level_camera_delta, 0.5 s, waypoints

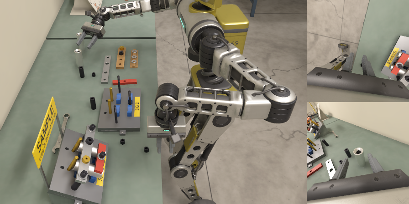R -348 817 1407, -43 44 -79, -88 0 48, 58. L 39 751 658, 0 100 0, -100 0 -2, 26. Base. Camera 924, 0 65 76, 100 0 0

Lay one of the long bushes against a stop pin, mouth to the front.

R499520503499500500500 L500500500 B500500500
